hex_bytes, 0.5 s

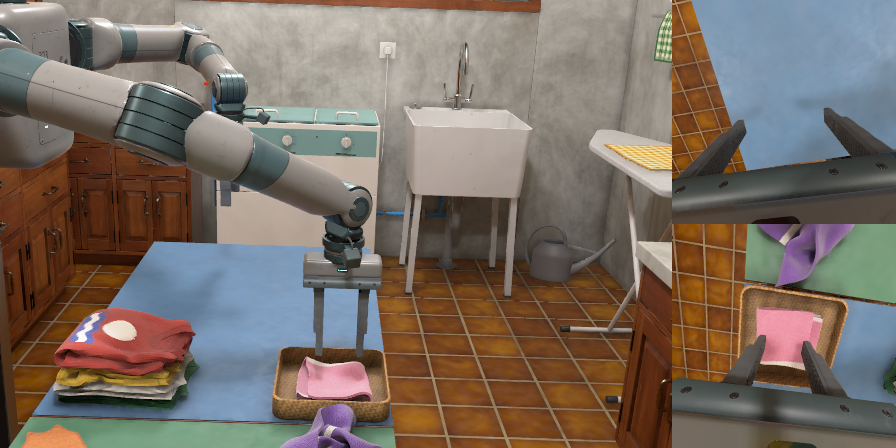R 26 599 1211, 0 100 0, -100 0 0, 58. L -244 505 1848, 0 100 0, -3 0 -100, 126. Base. Camera 1476, 1 30 95, 100 -3 0

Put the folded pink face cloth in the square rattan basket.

8128277DF80A8077FF85F800800800800800800046800800800
